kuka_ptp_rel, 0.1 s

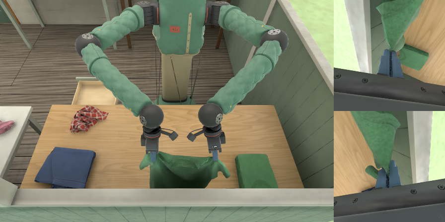R joints 105 29 -102 72 88 -73 -45, 1041 -167 1286, 38 0 -92, 92 -1 38, 3. L joints 108 19 -108 68 85 -79 -43, 1042 89 1296, 38 20 -90, -92 9 -37, 2. Torso joints 814. Base. Camera 1387 -121 2116, -57 1 -82, 2 100 1

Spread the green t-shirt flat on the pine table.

R: PTP_REL {A1 -0.49, A2 -0.04, A3 -0.19, A4 0.03, A5 -0.32, A6 0.52, A7 0.21}
R: GRIP(3.4)
L: PTP_REL {A1 -0.06, A2 -0.08, A3 -1.02, A4 0.61, A5 -0.75, A6 1.00, A7 0.34}
L: GRIP(3.6)
